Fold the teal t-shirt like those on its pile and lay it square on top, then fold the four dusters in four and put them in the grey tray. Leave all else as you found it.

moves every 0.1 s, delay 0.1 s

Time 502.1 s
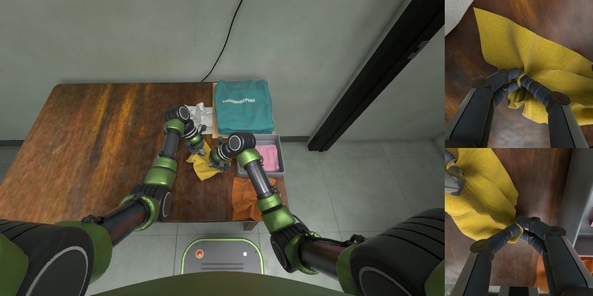C560 R502699341498600509599501512000t500493646i512505647m488504648e554651259 L475706363498600502581503442000t500510646i512493648m488494647e454642286 E500560

hold
L499499498500499499500
L498495498501498498500
L496491499502496498500
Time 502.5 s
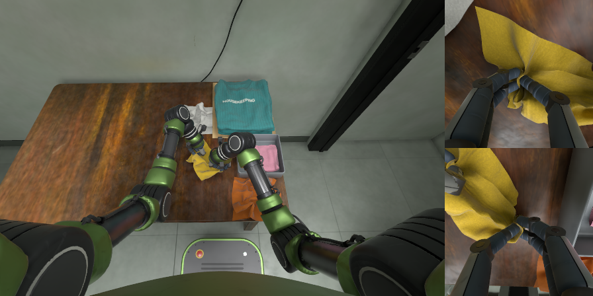C560 R502699341498600509599501512000t500493646i512505647m488504648e554651259 L475706363498600502581503442000t500510646i512494648m488494647e454642286 E500560

L495487499503495497500
R500499498 L494484499504494497500
L494483499504494496500
L494483499504494496500
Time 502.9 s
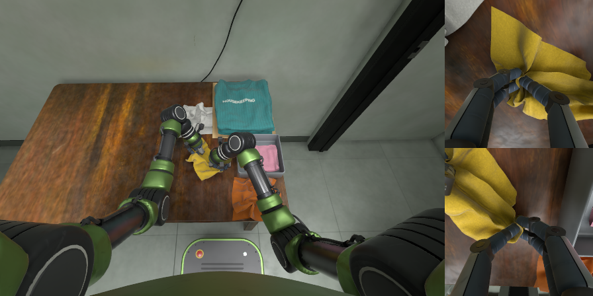C560 R502699341498600509599501512000t500493646i512505647m488504648e554651258 L473703362501600505584501446000t500509646i512495647m488495647e452644282 E500560

L495485500503494497500
L497489499502496498500
L498493500
L499497499501499499500
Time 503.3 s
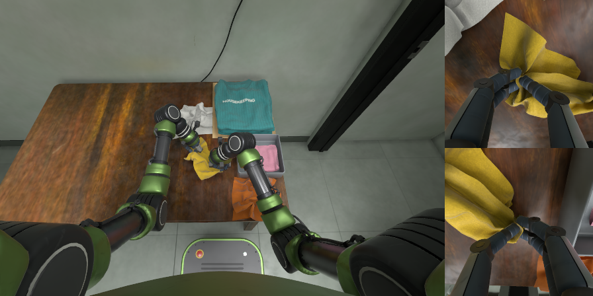C560 R502699341498600509599501512000t500493646i512505647m488504648e554651258 L472698363504600508587500451000t500509646i512496647m488495647e451645280 E500560

hold
hold
hold
hold
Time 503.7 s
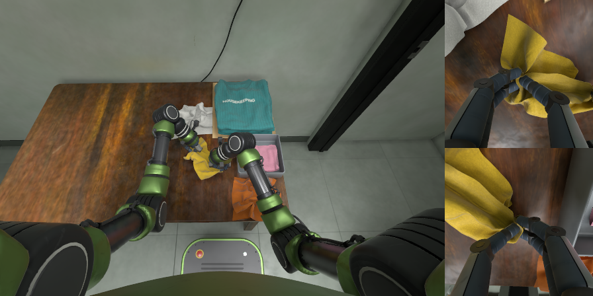C560 R502699341498600509599501512000t500493646i512505647m488504648e554651258 L472698362505599509588500452000t500509646i512496647m488495647e451645279 E500560

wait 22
R499500503500499501500 L500499500500498500500
R498500508499498503500 L499499500500497499500
R496499515499496505500 L499499500500494497500
R495499520498495507500 L498499500499492496500
R493499522497495508500 L498500500499490495500
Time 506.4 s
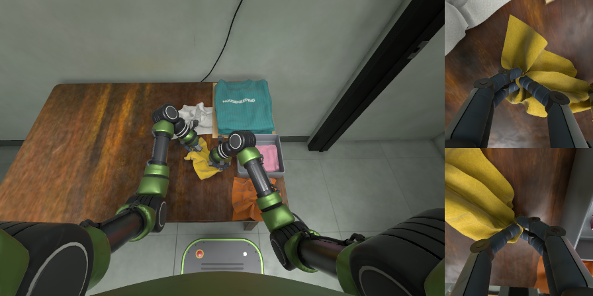C560 R502699343495600508599504514000t500493646i512505647m488504648e554650261 L471698363506599509589499454000t500509646i512496647m488495647e451645279 E500560

R492500523497494508500 L497500500500489494500
R491500522497495508500 L497500499500488494500
R490500520497495508500 L497499499500488493500
R490501519496495508500 L497499499500488493500
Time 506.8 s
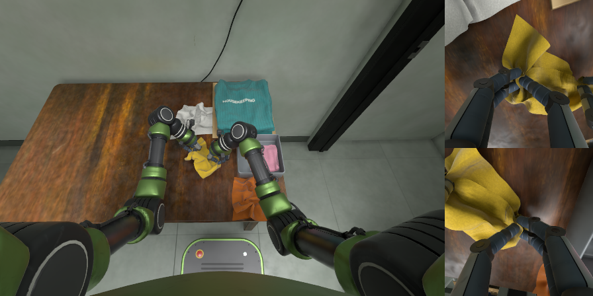C560 R499699350486599505597512520000t500493646i512505647m488504648e552648269 L471698363511599509593493465000t500509646i512496647m488495647e449646277 E500560

R489503518496495507500 L497499499501488493500
R488506517496495507500 L497499499501488494500
R487509515496496506500 L497499500501488494500
R489511512497497505500 L497499500501488494500
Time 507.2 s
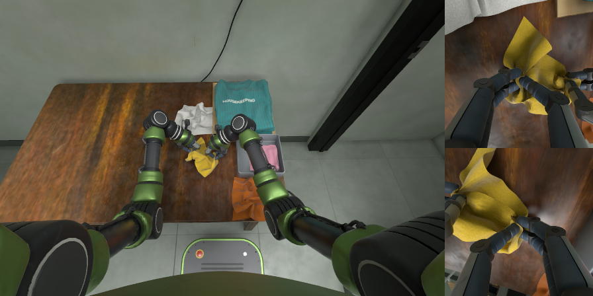C560 R495700356478598499595521524000t500493646i512505647m488504648e550645278 L470698363517598511596486477000t500509646i512496647m488495647e448647274 E500560

R492512508498498504500 L497500499501488494500
R495512504 L498499499502489494500
R498511501500499501500 L498499499502490494500
R499509500 L498500499502491495500
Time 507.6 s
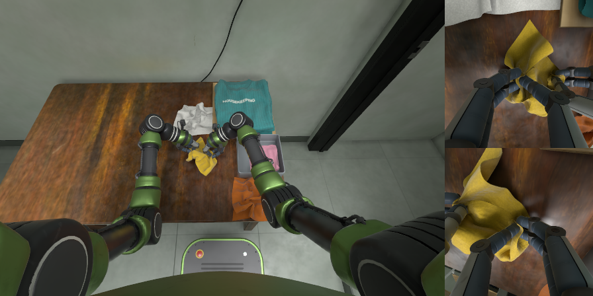C560 R492704359474596495593526526000t500493646i512505647m488504648e548642284 L469698363521597515597480490000t500509646i512496647m488495647e448648270 E500560

R500508499 L498500499501493496500
hold
hold
L500499500500499500500
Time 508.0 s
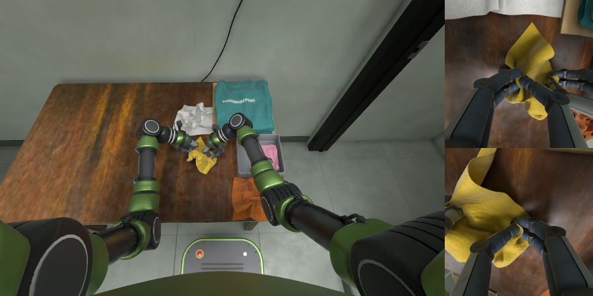C560 R492706360474596496593527527000t500493646i512505647m488504647e548641286 L468698363525595518597475498000t500509646i512496647m488495647e447649268 E500560

hold
Rm500488494
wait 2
L499499499t500489496i500509496m500508497
L498499500t500491496i500508496m500507497
L495498500500499501500t500492497i500507497m500506498
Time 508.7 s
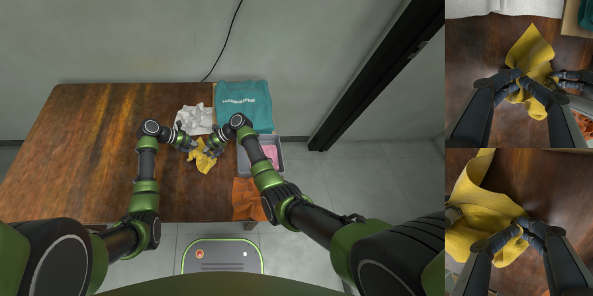C560 R492706360474596496593527527000t500493645i512505647m488504647e548641286 L468698364524595518597475498000t500509646i512495648m488495647e447649268 E500560

L493497501
L491496502500498502500t500493497
L490496502i500506498m500505498
L489496502500498502500t500494498
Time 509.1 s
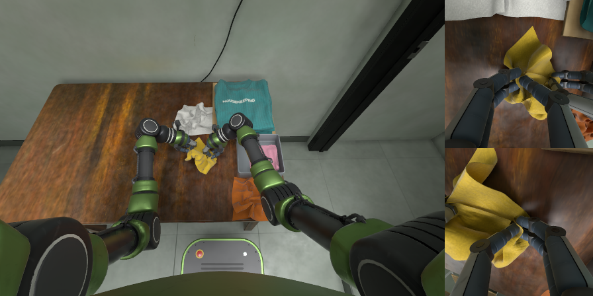C560 R492706360474596496593527527000t500493645i512505647m488504647e548641286 L466697364523596518597477499000t500509646i512496647m488495647e447649268 E500560

L488496502500498502500
L488496502500498502500
L489496502500498502500m500504498
L489496502500498502500
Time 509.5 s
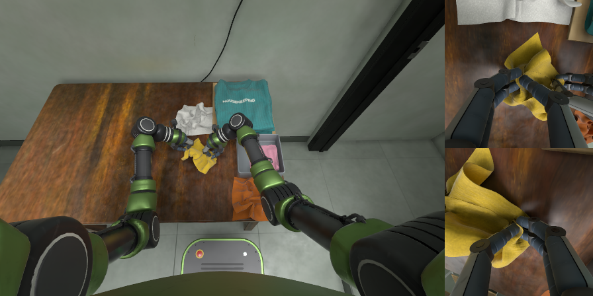C560 R492706360474596496593527527000t500493645i512505647m488504647e548641286 L463696365521596519598478501000t500509646i512496648m488495647e446649268 E500560

L489495503500498502500
L489495503500499502500
L490495503500499502500
L491496502500499502500
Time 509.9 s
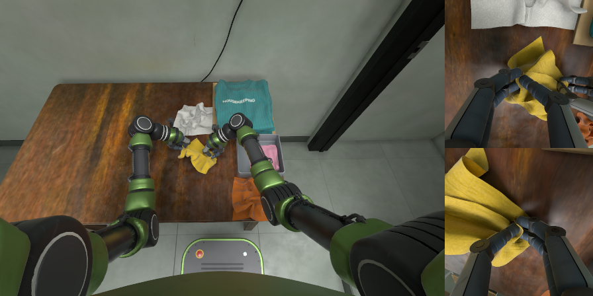C560 R492706360474596496593527527000t500493645i512505647m488504647e548641286 L459695366519596519598480503000t500509646i512496648m488495647e446648269 E500560

L492497501
hold
L496498500500499501500
hold
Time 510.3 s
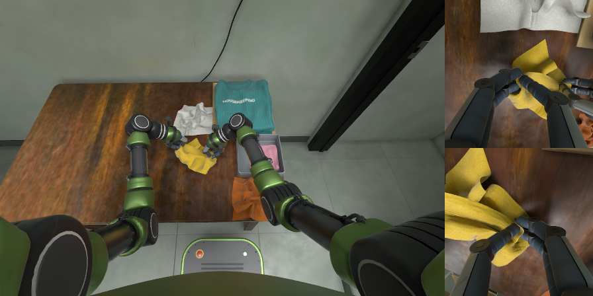C560 R492706360473596496593527527000t500493645i512505647m488504647e548641286 L456694366517597519598482504000t500509646i512496648m488495647e445648270 E500560

hold
hold
hold
R501497498501504499500 L500498499500502500500t500493497i500506497m500505498
R501490498503508498500t500513494m500489495 L499495499500503501500t500490496i500509496m500507497
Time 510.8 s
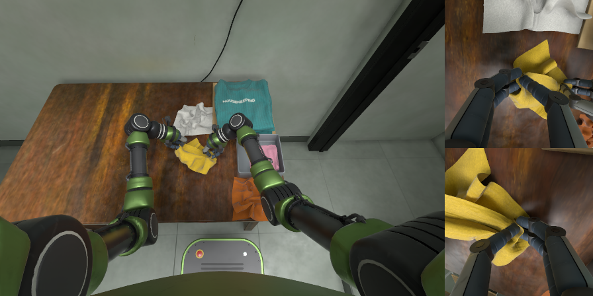C560 R492706360474596496593527527000t500493645i512505647m488504647e548641285 L456694366516597519598482505000t500509646i512496648m488495647e445648270 E500560

R501481499505512496500i500490496 L498491499500504501500t500487494i500510495m500509496
R501472500507516495500 L498487498501505502500
R501463501508519494500t500512494 L497483498501506502500
R500458502508521494500i500491496 L497480498501506503500
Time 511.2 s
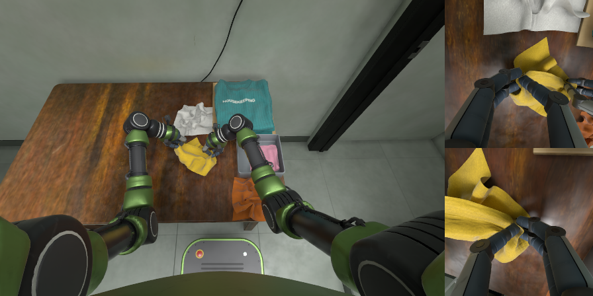C560 R492700360478597504596522515000t500493645i512505647m488504647e549645277 L455692366516597518599484500000t500508646i512496648m488495647e445648271 E500560

R500455503508521494500 L496476499501505503500
R499454504508519494500 L496474499501503503500
R500455505508515494500 L497472499501501503500
R500456506507511495500 L497471499502500503500
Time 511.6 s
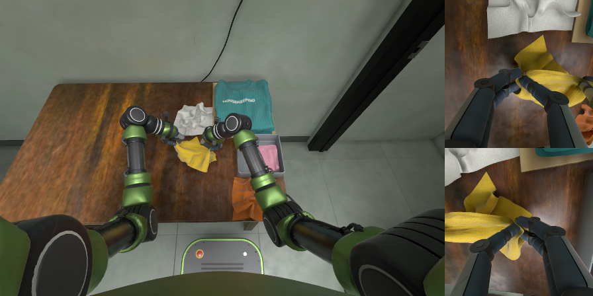C560 R492687362487598516599514495000t500493645i512505647m488504647e549647272 L454685366514597519599487495000t500508646i512496648m488495647e444647273 E500560

R500458506507508496500 L497468500503497503500
R499459507506506496500 L497466501504495502500
R499460507505505496500 L497463502504492502500
R499461508505504496500 L497461503505490502500
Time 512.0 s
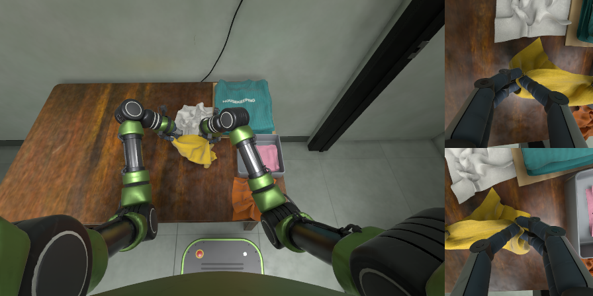C560 R492674364493597524599510487000t500493645i512505647m488504647e547646273 L453675366511597522599489498000t500508646i512496648m488495647e445647273 E500560

R500462508505503497500 L498459505506489503500
R500462509505503498500 L498459506506489503500
R500462510505503498500 L499459507506490502500
R500462511505503498500 L499461508506491501500
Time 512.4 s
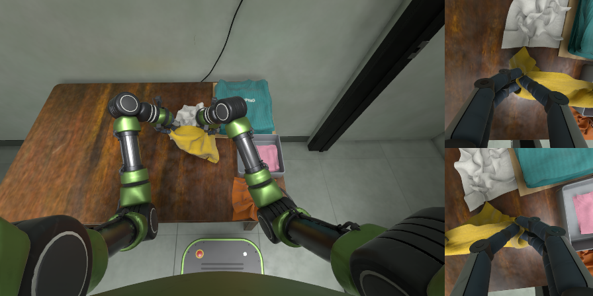C560 R491663367497596529598508485000t500493645i512505647m488504647e545645276 L452664368506596528599492507000t500508646i512496648m488496647e445647273 E500560

R500463513505503499500 L499462510506493501500
R500464515505503499500 L499463512506494501500
R500464517505502499500 L499463515505495501500
R501465518505502499500 L499465517505495501500
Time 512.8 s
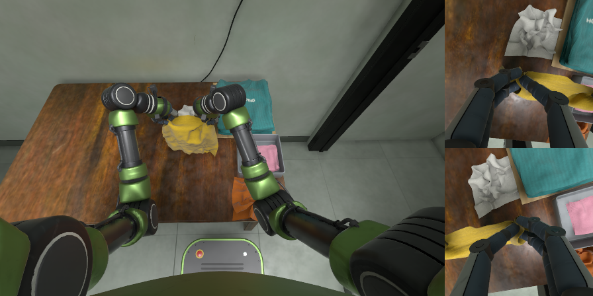C560 R491652371499594534598508482000t500493645i512505647m488503647e542642281 L452652371502594534599492515000t500509646i512496648m488496647e445646276 E500560

R501467518505502500500 L499467517505496500500
R501471517505502500500m500490495 L499471516505497500500
R502477514504502500500 L500476513504498500500
R502482511 L500481511503498500500
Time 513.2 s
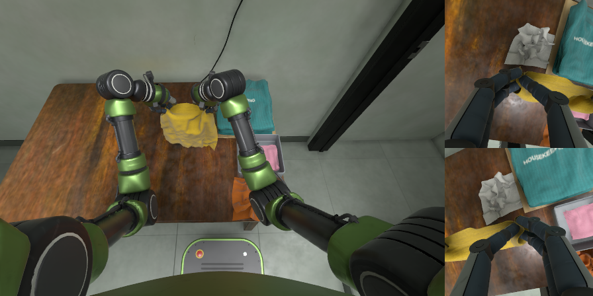C560 R491641377500592539598509480000t500493645i512505647m488503647e539639287 L451642377501592539598491519000t500509646i512496648m488496647e444643282 E500560

R502489507502501500500 L500488507
hold
hold
hold
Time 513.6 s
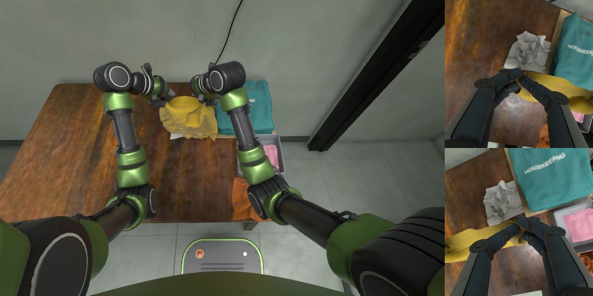C560 R490637380500591541597509479000t500493645i512505647m488503647e538637289 L451637380500591542597490521000t500509646i512496648m488496647e444642286 E500560

hold
hold
hold
hold
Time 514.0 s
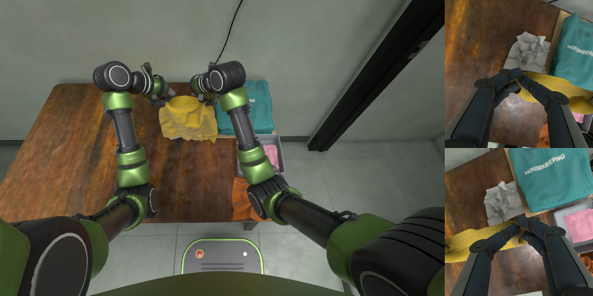C560 R490636380500591542597509479000t500493645i512505647m488503647e538637289 L451637380500591542597490521000t500509646i512496648m488496647e444642286 E500560

hold
hold
hold
hold
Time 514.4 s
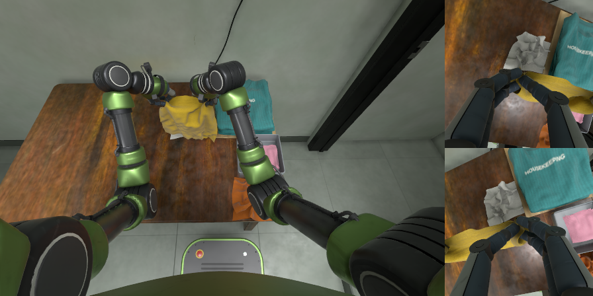C560 R490636380500591542597509479000t500493645i512505647m488503647e538637289 L451637380500591542597490521000t500509646i512496648m488496647e444642286 E500560

hold
hold
hold
hold
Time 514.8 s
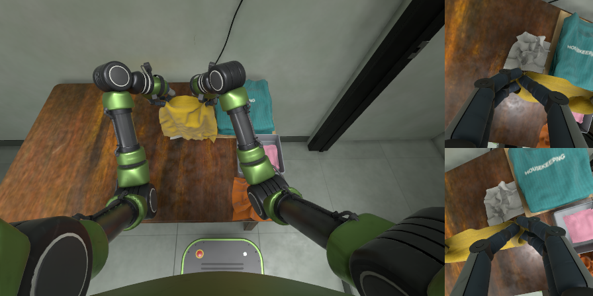C560 R490636380500591542597509479000t500493645i512505647m488503647e538637289 L451637380500591542597490521000t500509646i512496648m488496647e444642286 E500560

hold
hold
hold
hold
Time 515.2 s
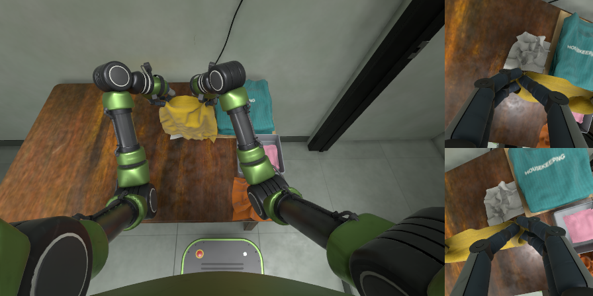C560 R490636380500591542597509479000t500493645i512505647m488503647e538637289 L451637380500591542597490521000t500509646i512496648m488496647e444642286 E500560

hold
hold
hold
hold
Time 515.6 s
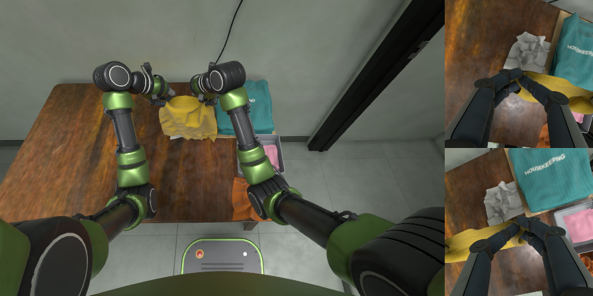C560 R490636380500591542597509479000t500493645i512505647m488503647e538637289 L451637380500591542597490521000t500509646i512496648m488496647e444642286 E500560

hold
hold
hold
hold
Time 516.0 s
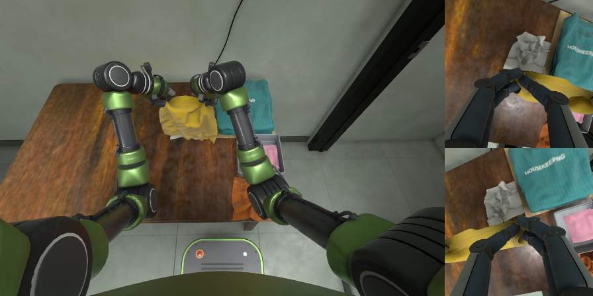C560 R490636380500591542597509479000t500493645i512505647m488503647e538637289 L451637380500591542597490521000t500509646i512496648m488496647e444642286 E500560

hold
hold
hold
hold
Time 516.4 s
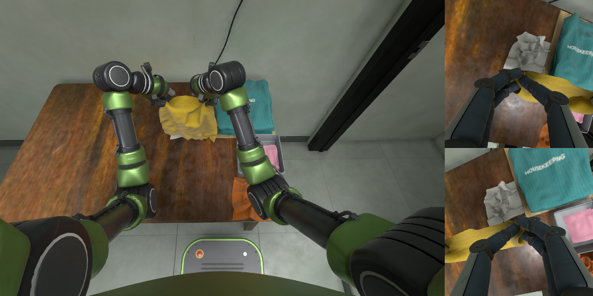C560 R490636380500591542597509479000t500493645i512505647m488503647e538637289 L451637380500591542597490521000t500509646i512496648m488496647e444642286 E500560

hold
hold
hold
hold
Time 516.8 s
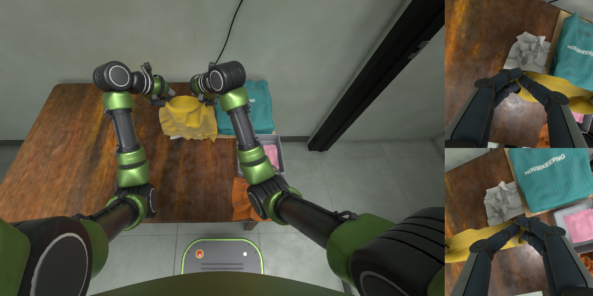C560 R490636380500591542597509479000t500493645i512505647m488503647e538637289 L451637380500591542597490521000t500509646i512496648m488496647e444642286 E500560

hold
hold
hold
hold
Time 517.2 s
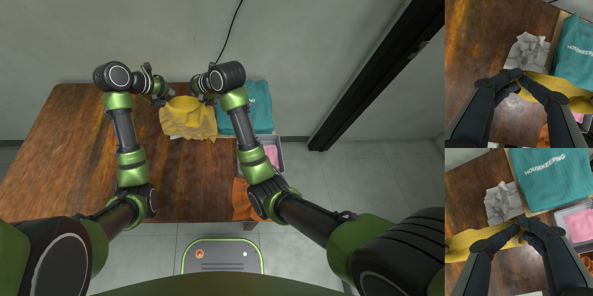C560 R490636380500591542597509479000t500493645i512505647m488503647e538637289 L451637380500591542597490521000t500509646i512496648m488496647e444642286 E500560

hold
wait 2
R502502498 L499501498
R502504497500499500500 L499503497500501501500
R502507495 L499506495
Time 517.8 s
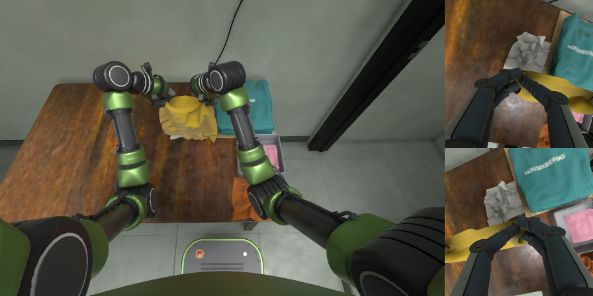C560 R490637380500591542597509480000t500493645i512505647m488503647e538637289 L451637380500591542597490521000t500509646i512496647m488496647e444642286 E500560

R502509493500498500500 L499509493500502501500
R502511491 L499512491
R502513489 L499514489
R502516487 L499516487
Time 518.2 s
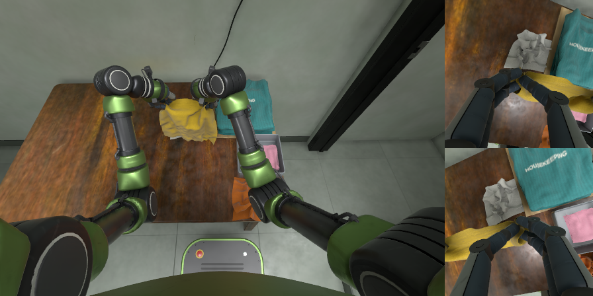C560 R490639378499591542598509481000t500493645i512505647m488503647e539638287 L451639378500591542598491519000t500509646i512496647m488496647e444643284 E500560

R502518485499500499500 L499517485
R502518483 L499517483
R501519481 L499518482499500501500
R501518480499500499500 L500518480
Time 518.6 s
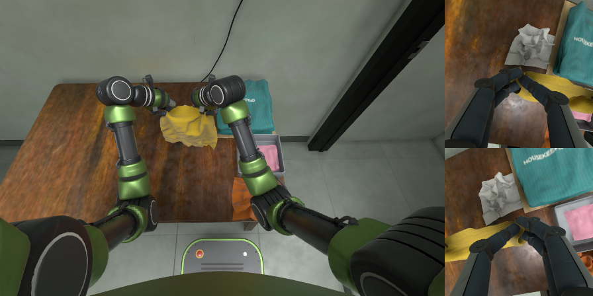C560 R490644374500591541598509481000t500493645i512505647m488503647e541641283 L451645373500591542598491519000t500509646i512496647m488496647e445645278 E500560

R501518479 L500517479498500501500
R502517478499500499500 L500516478
R502517477 L499516477
R502517476498499500500 L499517476499501500500
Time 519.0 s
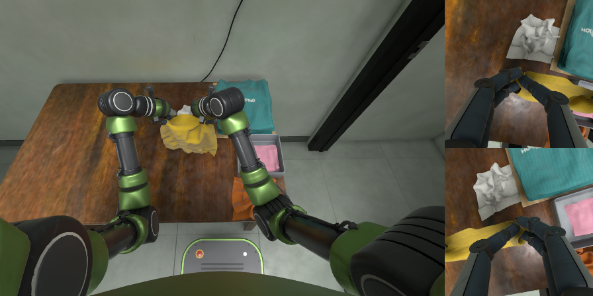C560 R490650367500592540598508481000t500493645i512505647m488503647e543645276 L451650367500592540598492519000t500509646i512496647m488496647e446648269 E500560

R502517475 L500518475498501501500
R502519475498499500500 L500519475498502501500
R502520475498499499500 L500520475
R502523475498499499500 L500522475498501501500
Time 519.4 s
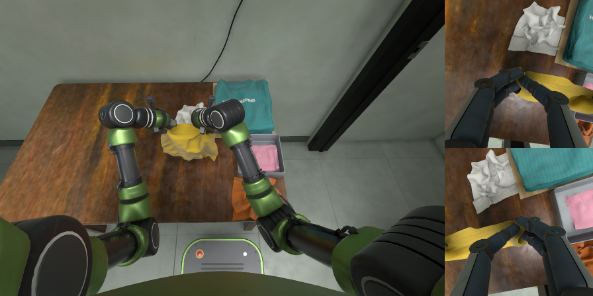C560 R490656359500592539598508482000t500493645i512505647m488503647e546647269 L451656359500592539598492517000t500509646i512496647m488496647e447650261 E500560

R502524475497499499500 L500523475498501500500
R502525475 L499524475497501501500
R502526475497499500500 L499525475497501501500
R502527474497499499500 L499526474497501501500
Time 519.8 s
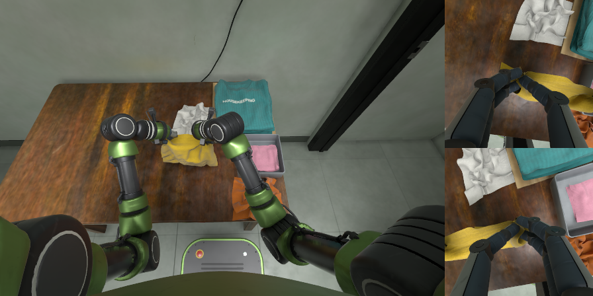C560 R491663352500593536598507483000t500493645i512505647m488503647e549649262 L451663352500593537598493516000t500509646i512496647m488496647e448652253 E500560

R501527474497498499500 L500527474497501501500
R501526473497498499500 L500526474497501501500
R502527473497499500500 L500526474497501501500
R502526473497499500500 L499526473497501500500
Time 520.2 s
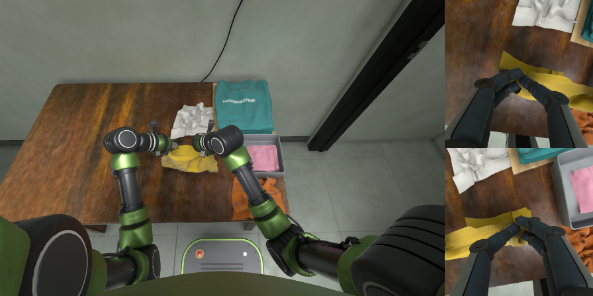C560 R490671344500594534599505484000t500493645i512505647m488503647e552651256 L451671344500594534599494516000t500509646i512496647m488496647e450652244 E500560

R502527473497499500500 L499527473497501500500
R501527473496499500500 L499527473497501500500
R501527473496499500500 L500527474496501501500
R502527474496499499500 L500526474496501501500
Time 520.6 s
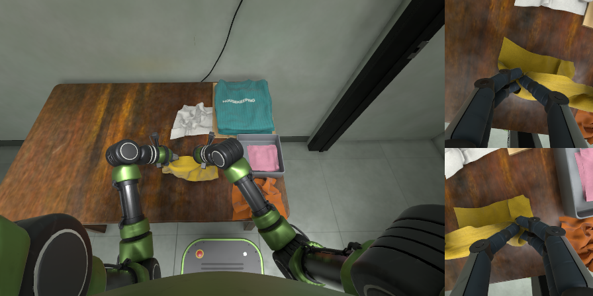C560 R490678337500595531599505485000t500493645i512505647m488503647e555652251 L451679337501595531599494515000t500509646i512496647m488496647e451652238 E500560

R502526474497499499500 L500525474496501501500
R502524475497499499500 L500524475497501501500
R501523476497499499500 L500523476497501501500
R501522477496499499500 L500521477497501501500
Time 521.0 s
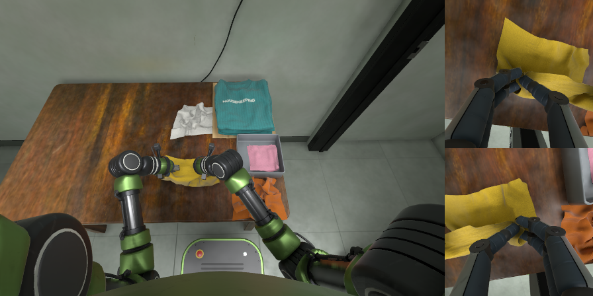C560 R491686330500596527599504486000t500493645i512505647m488503647e559652246 L451686329500596527599496514000t500509646i512496647m488496647e453651230 E500560

R501521478 L499520478497501501500
R502519479496499500500 L499519480497501501500
R502517480497499500500 L499517481497501501500
R502515483497499499500 L500514484497501501500
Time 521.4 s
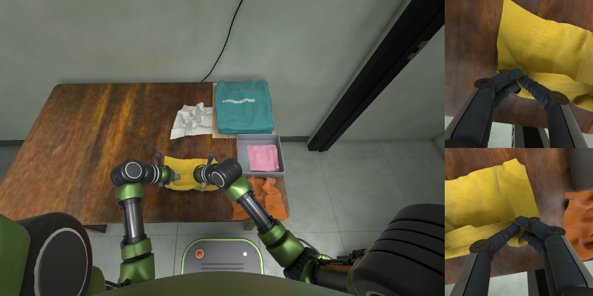C560 R490692324500597524599503487000t500493645i512505647m488503647e562652243 L451692323500597524599497513000t500509646i512496647m488496647e455650225 E500560

R501512487 L500511487
R501508492
hold
hold
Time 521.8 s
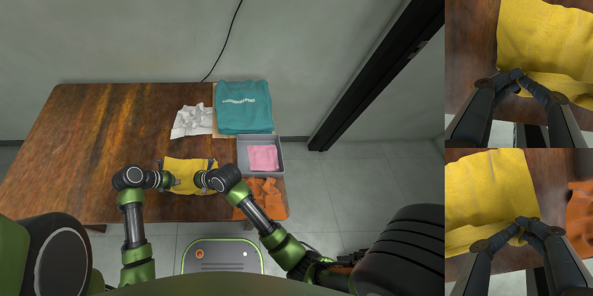C560 R490695320501597522599502487000t500493645i512505647m488503647e563652241 L451696320500597522599498512000t500509646i512496647m488496647e456649222 E500560

hold
R502501498
hold
R502499498 L499498499
R501495499 L499495500
R501490501 L499489502
R501485503 L499484504
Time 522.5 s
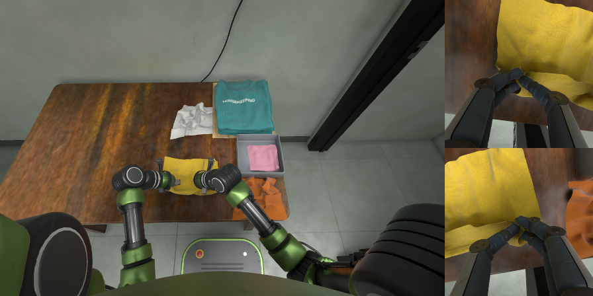C560 R490695320501598522599502487000t500493645i512505647m488503647e564652241 L451695319500598522599498512000t500509646i512496647m488496647e456649222 E500560

R501482505500501500500 L499481507500501500500
R500481508 L498481509
R500483510 L498483512
R500485513499500500500 L498485514499501500500
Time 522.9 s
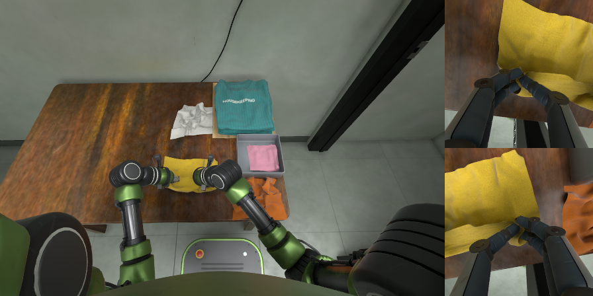C560 R490690321501597522599502487000t500493645i512505647m488503647e562652242 L451690321500597522599497512000t500509646i512496647m488496647e455650225 E500560

R501488516 L498487517499502500500
R500489519 L498489520
R501492521498499500500 L498492522499503500500
R501494522 L498494523498503500500
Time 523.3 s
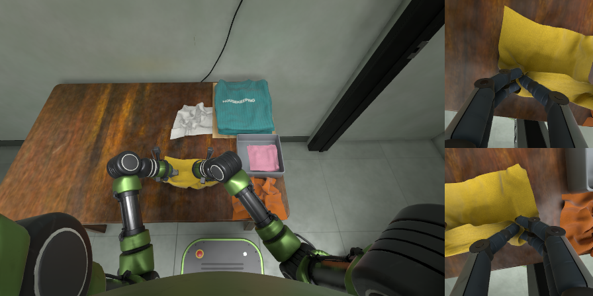C560 R490685327500598522599502487000t500493645i512505647m488503647e558652247 L450685327500598521599497510000t500509646i512496647m488496647e453651233 E500560

R501498522498499499500 L499497523498503501500
R501502521498499499500 L499502522498502501500
R501507520497499499500 L499506521498502501500
R501510519497499499500 L499510520497502501500
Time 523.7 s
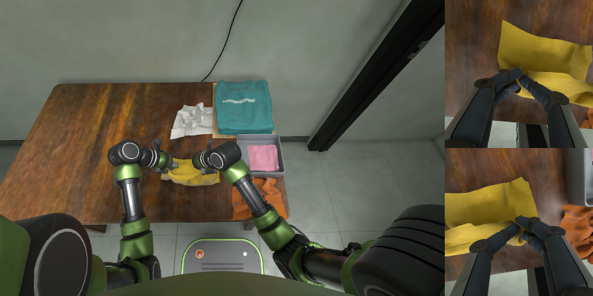C560 R489684334501598519599502488000t500493645i512505647m488503647e554651253 L450685334501598519600498508000t500509646i512496647m488496647e450652242 E500560

R501512517497499499500 L499511518497502501500
R501512513 L499511515498502502500
R502510509 L500509510
R502506505499500499500
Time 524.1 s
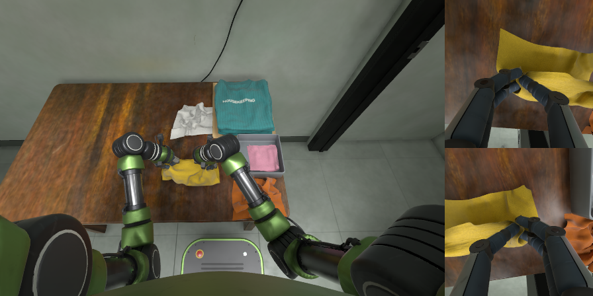C560 R489688339501599516599501489000t500493645i512505647m488503647e552651257 L450688340500599516600499506000t500509646i512496647m488496647e449652248 E500560

hold
hold
hold
R502504502499500500500 L499503502499501500500
